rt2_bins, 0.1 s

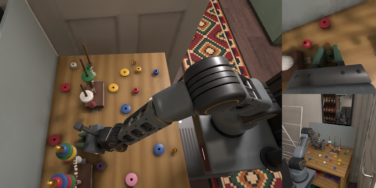R 647 35 24, 78 -14 -61, -18 -98 -1, 25. Base. Camera 478 187 716, -9 -43 -90, -99 9 6

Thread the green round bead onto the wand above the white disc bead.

0 128 128 131 128 128 128 254 128 128 128
